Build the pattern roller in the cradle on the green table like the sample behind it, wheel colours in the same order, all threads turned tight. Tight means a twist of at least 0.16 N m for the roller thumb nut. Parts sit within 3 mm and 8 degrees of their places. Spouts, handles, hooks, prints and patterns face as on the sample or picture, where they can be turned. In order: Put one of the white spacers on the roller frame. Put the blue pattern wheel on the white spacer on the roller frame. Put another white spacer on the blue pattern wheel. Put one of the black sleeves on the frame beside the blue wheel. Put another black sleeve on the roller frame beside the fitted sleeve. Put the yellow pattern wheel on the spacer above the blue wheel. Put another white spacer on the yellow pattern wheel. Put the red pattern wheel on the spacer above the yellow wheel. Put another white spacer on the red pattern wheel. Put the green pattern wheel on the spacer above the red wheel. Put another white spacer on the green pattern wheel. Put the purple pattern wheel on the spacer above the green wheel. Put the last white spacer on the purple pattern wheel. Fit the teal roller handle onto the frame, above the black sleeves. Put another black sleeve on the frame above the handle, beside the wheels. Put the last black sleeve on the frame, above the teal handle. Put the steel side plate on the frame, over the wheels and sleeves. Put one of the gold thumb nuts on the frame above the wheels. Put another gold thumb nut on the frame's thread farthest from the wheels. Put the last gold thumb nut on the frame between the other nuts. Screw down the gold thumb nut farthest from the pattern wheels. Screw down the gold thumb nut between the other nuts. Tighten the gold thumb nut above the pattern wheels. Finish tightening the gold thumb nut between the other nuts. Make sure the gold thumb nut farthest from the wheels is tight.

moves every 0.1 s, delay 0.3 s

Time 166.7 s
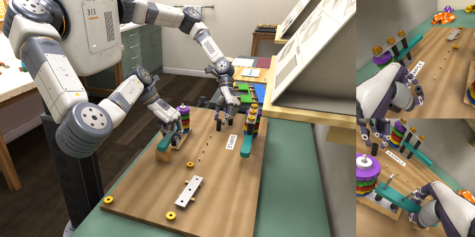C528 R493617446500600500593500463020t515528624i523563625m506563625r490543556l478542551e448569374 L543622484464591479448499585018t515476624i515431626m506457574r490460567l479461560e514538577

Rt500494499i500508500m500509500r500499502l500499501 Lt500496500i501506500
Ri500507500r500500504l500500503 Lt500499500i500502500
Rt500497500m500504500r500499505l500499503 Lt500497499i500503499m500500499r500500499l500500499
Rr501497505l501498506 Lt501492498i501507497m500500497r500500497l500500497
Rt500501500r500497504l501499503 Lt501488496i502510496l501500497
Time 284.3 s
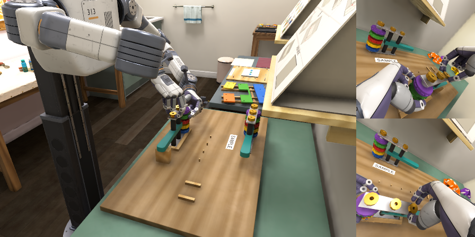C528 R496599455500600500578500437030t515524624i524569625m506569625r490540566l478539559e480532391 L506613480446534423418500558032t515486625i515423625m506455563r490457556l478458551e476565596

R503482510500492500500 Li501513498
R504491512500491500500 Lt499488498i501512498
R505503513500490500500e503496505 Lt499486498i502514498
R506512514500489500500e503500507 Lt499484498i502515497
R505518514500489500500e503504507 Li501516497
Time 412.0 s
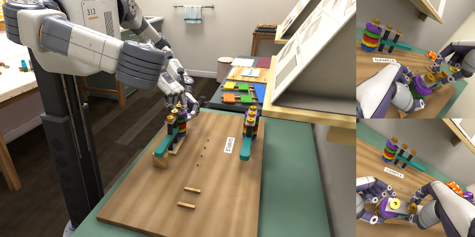C528 R497599460500600500580500441026t513525624i524565626m508568625r490541559l478540553e479539393 L502613473446534423418500558031t516484624i516422625m506455563r490457556l478458551e476569593

R501500500500466500500r500500502e492477474
R501500500500456500500r500500502 Lt500478495i502521496
R500500500500457500500e485472467 Lt500479496
R501499500500471500500 Li502520497
R501499500501488500500
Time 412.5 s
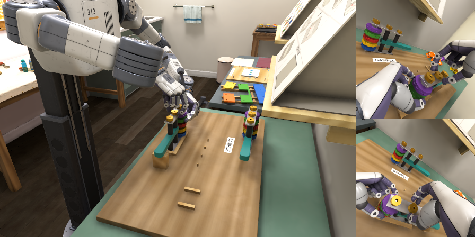C528 R497599460500600500592500461029t515525624i524569626m507569625r490540565l479539559e478535388 L502613473446534423419500558031t515484624i515421625m506455563r490457556l478458551e476569593

Lt500478496i502520496
hold
R500500500500500500500
Ri500499500
R501501499
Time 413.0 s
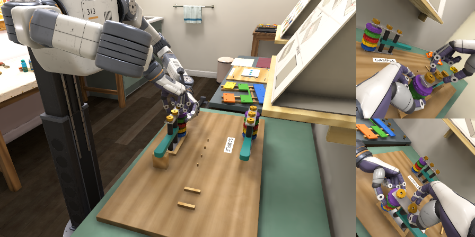C528 R497599460500600500600500501029t515525624i523569626m507569625r490540566l479539559e474527379 L502613473446534423418500558031t515484624i516421626m506455563r490457556l478458551e476569593

Lt500477495i501521496
hold
hold
Rt500504500i500494500m499495500
hold
Rt500504500i500494500m500495500
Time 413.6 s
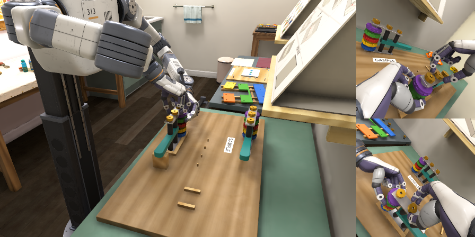C528 R497599460500600500600500501029t515525624i523568626m507569625r490540566l479539559e473527379 L502613473446534423418500558031t515484624i516422625m506455563r490457556l478458551e476569593

Rt500499500i500494500m500495500
Ri500499500m500495500
Rm500495500
Ri500500499m500494500
Rt501507498i499493498m500497498
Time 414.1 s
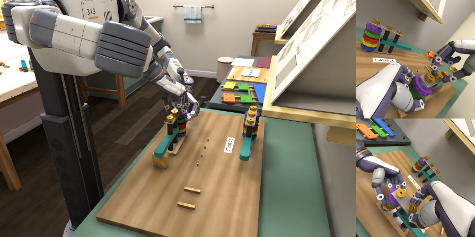C528 R497599460500600500600500501020t515527624i524563626m506563625r490540566l479539559e473527379 L502613473446534423418500558031t515484624i515422625m506455563r490457556l478458551e476569593

Rt502518496i499489497m499493496r500500497l500501498
Rt503527491i498485495m499488493
R500500500500510500500t502522493i498487496m499490495l501500497
R500500500500527500500i497487496r500500497l501500498e512514521
R500500500500540500500l501500498
R500500500500545500500r500500497l500500498
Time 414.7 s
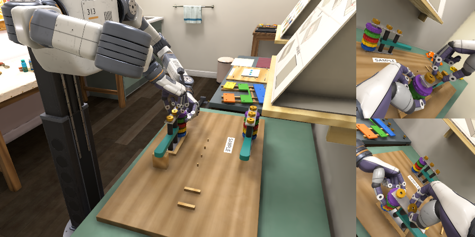C528 R497599460500600500600500500015t515529624i525560626m506559625r491540564l479540557e473527379 L502613473446534423418500558031t515484624i515422625m506455563r490457556l478458551e476569593

R499500499499537500500e510523528
R499500499499520501500t509524492i497486495m500488495r499500497l500500498
Rt510526491i497485494m500486494l500501498
Rt511529489i497484493m500485493r500501497l500501498
R499500499500500500500r500501498l500501498
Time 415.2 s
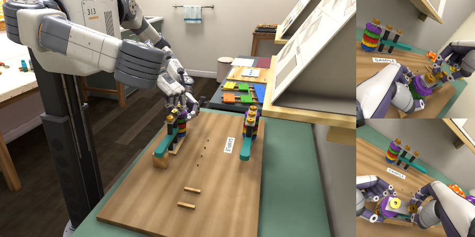C528 R497599460500600500582500442015t510529623i524559626m505559625r491540560l479539554e479538392 L502613473446534423419500558031t515484624i515422625m506455563r490457556l478458551e476569593

Rt512529489i496484493
Rr500501499l500501499
Rt517529489
Ri497486495
Rt516529488i498485494
hold
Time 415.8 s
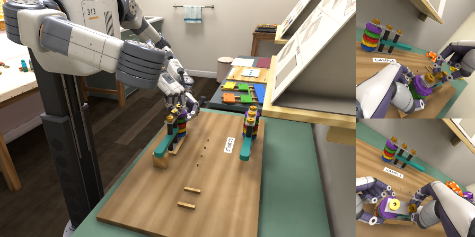C528 R497599459500600500580500440014t510529624i524559625m507559625r490541557l478541551e479538393 L502613473446534423419500558031t515484624i515422625m506455563r490457556l478458551e476569593

Ri497483493
Rm498487493
Rt511529488
hold
hold
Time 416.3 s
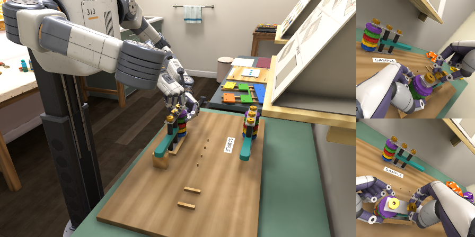C528 R497599459500600500581500441015t516530624i526560626m507558625r490541557l478541551e479538393 L502613473446534423418500558031t515484624i515422625m506455563r490457556l478458551e476569593

hold
Rt508514496i498491497m500495498
Rt499500500i500499500m500502501
Rt499497500i500502500m500504501
Rt500496500i499504500m500506501
Rt501493500i500509499m500510500r500499502l500499501
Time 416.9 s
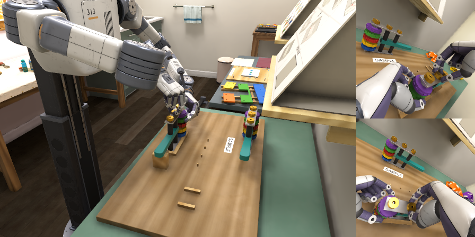C528 R497599459500600500581500441013t516530624i526562626m504555624r490541557l478541551e479538393 L502613473446534423418500558031t515484624i515422625m506455563r490457556l478458551e476569593

Ri499507499m501511500r500498503l500499504 Lt500478496i502520497
Rt500498500i499504499m502508500r500499506l500499503
Rt499501500i498500500m502503501l501499505
R501500500500490500500r500500503l501499504
R501500500500473500500r500500502l501499504
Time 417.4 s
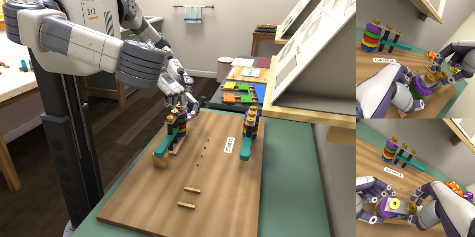C528 R497599459500600500580500441029t516523624i526569626m504566624r491540558l478541552e479538393 L502613473446534423418500558031t515484624i515422625m506455563r490457556l478458551e476569593

R501500500500460500500t500501500i500499500r500500502l500500502e489475469
R500500499500455500500l500500502
R500500500500464500500r500500502e486478471
R500500500501481500500
R501500500501494500500 Lt499479496i501519496
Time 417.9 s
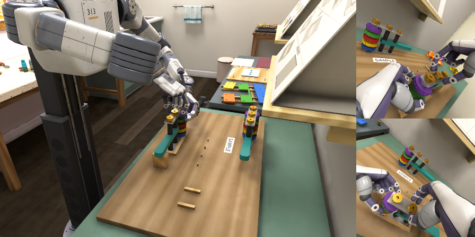C528 R497599460500600500595500468030t515524624i524569626m506569625r491540564l479539558e477533386 L502613473446534423418500558031t515484624i516422626m506455563r490457556l478458551e476569593

R501500500500499500500
hold
Rt500504500i500495500m500495500 Lt500478496i502520496
hold
Ri500495500m500495500 Lt500477495i501521496
Rt500498500i500494500m500495500 Lt500476495i501522496
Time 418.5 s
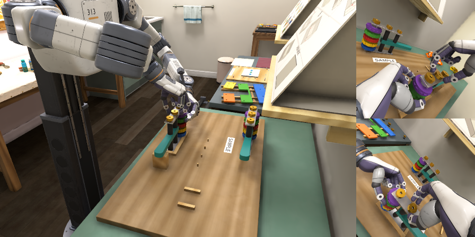C528 R497599460500600500600500501029t515525624i524569625m506569625r491540566l479539560e473527379 L502613473446534423418500558031t515484624i516422625m506455563r490457556l478458551e476569593

Rt500498500i500495500m500495500 Lt500475495
Ri500494500m500495500 Lt500476495
Ri500500499
Rt501512498i499494498m500495498r500501499l500500499
Rt502523494i497488496m499490495r500500497l500500497 Lt500477496i502521496
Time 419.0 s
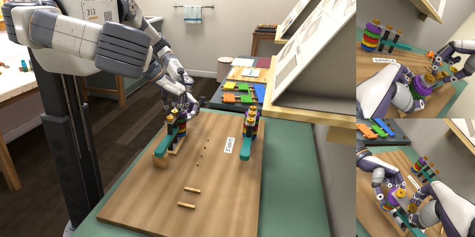C528 R497599460500600500600500501021t515526624i524562626m506562625r491540566l479539560e473527379 L502613473446534423418500558031t515484624i516422625m506455563r490457556l478458551e476569593

Rt502527491i497486495m499488493l501500497
R500500500500503500500t502520494i498488496m499490495r500500497
R500500500500518500500r500500497l501501498e508510514
R500500500500534500500t504522493i498487495m500489495l500500498
R499501500500544500500t505526491i497486494m500488494r499500497l500500498e515527533
R499500500500544500500t506528489i496485494m500487493r499500497l500500498
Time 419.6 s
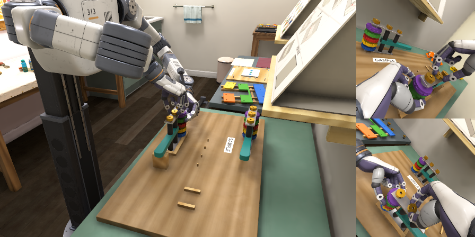C528 R497599460500600500600500500016t514528624i524560626m506559625r491540563l479539557e474528379 L502613473446534423418500558031t515484624i516422626m506455563r490457556l478458551e476569593

R499500500500528500500m500486493l500501498
R499500499499512500500t511526490m499485492r500501498l500501498
Rt514525490l500501498
R499500498
R499500498500500501500t515525490i496486494m500484492r500501499l500501498 Lt501476495
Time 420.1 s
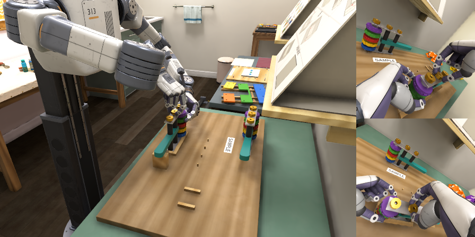C528 R497599460500600500582500442013t508531623i525558625m506561625r490540559l479540554e479539392 L502613473445534423419500558031t515484624i516422626m506455563r490457556l478458551e476569593

hold
hold
Rt517525490i498491496r500501499
hold
Ri497490496
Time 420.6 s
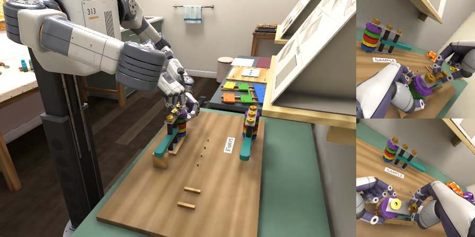C528 R497599460500600500581500441014t510531623i524558625m505560625r490541557l478541551e479539393 L502613473445534423419500558031t515484624i516422626m506455563r490457556l478458551e476569593

Rt512525490i497488496
Rm501485493
Rt510525490i497489496
hold
hold
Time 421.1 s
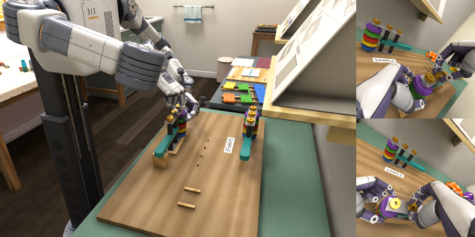C528 R497599460500600500581500441014t517530623i525560625m505560625r490542556l478542551e479539393 L502613473446534423418500558031t516484624i516422626m506455563r490457556l478458551e476569593

Rt514525490
hold
Ri497492497
Rt509521491
Rt501502499i499497499m499491495
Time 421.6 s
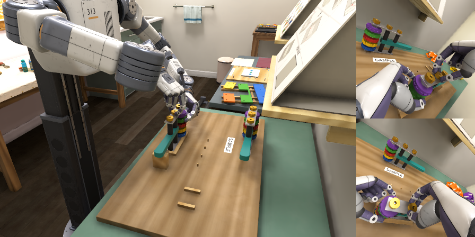C528 R497599460500600500581500441015t519530623i526560625m507561625r490542556l478542551e479539393 L502613473446534423418500558031t516484624i516422626m506455563r490457556l478458551e476569593

Rt500505497i499496499m499490494 Lt501476495i500518496
Rt493487508i499508501m501506499
Rt493475507i498506500m502506499 Lt501477496i500517497
Rt494476507i498506500m502506499
Rt492476505i498508500m501506499 Li501516497
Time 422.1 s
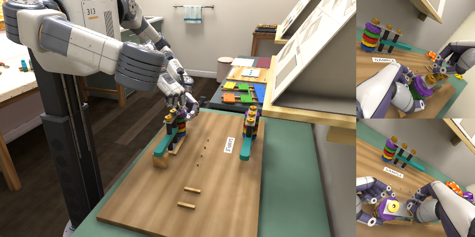C528 R497599459500600500580500441000t533550616i524556624m507555623r490542556l478542551e479539393 L501613473445534424419500558032t515486624i516423625m506455563r490457556l478458551e476569593

Rt491476503i498510501m501507500 Lt501477496i501516497
Rt493479501m499507499
Rt500491501m499509501
Rt503501500m497505502 L500501500t501477496i502519497
Rt504506500
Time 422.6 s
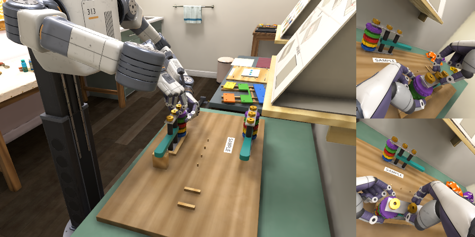C528 R497599460500600500581500441028t524523624i522567624m509565622r490542556l478542551e479539393 L502613473446534423418500558031t516485624i515422625m506455563r490457556l478458551e476569593

Rt502505500m497499502 Lt501476495i502521496
Rt501503500
hold
hold
Rt490505500i503497500m502498500r500498510l501497509
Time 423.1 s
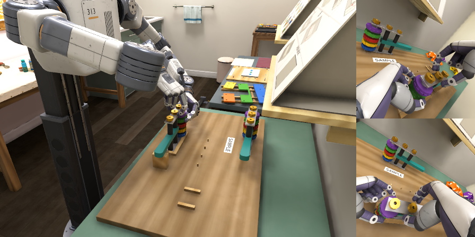C528 R497599460500600500581500441040t525517624i521572625m506572624r490542556l478542551e479539393 L502613473446534423418500558031t516484624i516422626m506455563r490457556l478458551e476569593

Lt500478495i501520496
Rt491505500
Rm500499500
Rt500511498i500495499m500494499r500501499l500501499
Rt500505499i500498500m500498500r499500500l500501500
R501500500500497500500t500499500i500501500m500501500 Lt500479497i502519497
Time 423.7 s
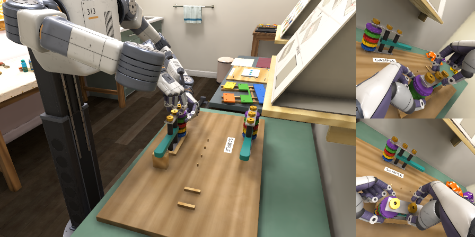C528 R497599460500600500581500441032t517522624i523569625m506570625r490540565l479539558e479539393 L502613473446534423418500558031t516484624i515422626m506455563r490457556l478458551e476569593

R501500500500482500500m500503501r500500501l500500501e498484487
R501500499500466500500
R501499499500456500500 Lt499480496i501517497
R501499499501457500500e483473465
R500499500501472500500 Li501518497
